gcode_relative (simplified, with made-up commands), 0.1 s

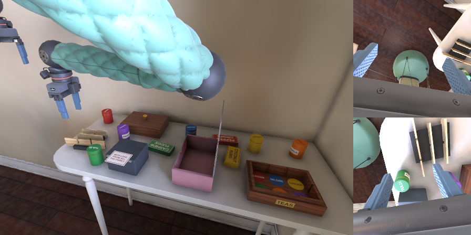R 603 -126 194, 0 0 -100, 99 -15 0, 68. L 750 157 351, 0 0 -100, 0 -100 0, 110. Base. Camera -23 -516 505, 88 -2 -47, -1 -100 1

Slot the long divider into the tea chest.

T1 G91 G1 X4.3 Y-1.3 Z-20.8 A0.1 B0.2 C0.0 S37.2
